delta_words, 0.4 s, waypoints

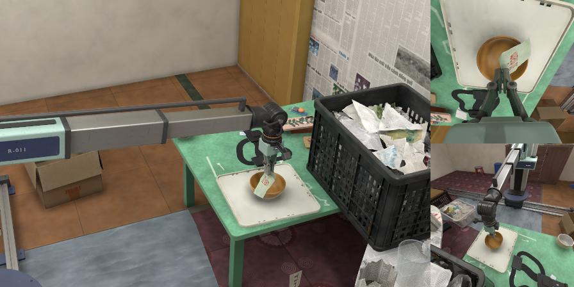R 205 1153 1504, 0 100 0, -87 0 -49, 1. Camera 1265, 1 57 82, 100 -1 0

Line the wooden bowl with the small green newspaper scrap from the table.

R right 19 down 35 away 29 tipaway 0 close 1
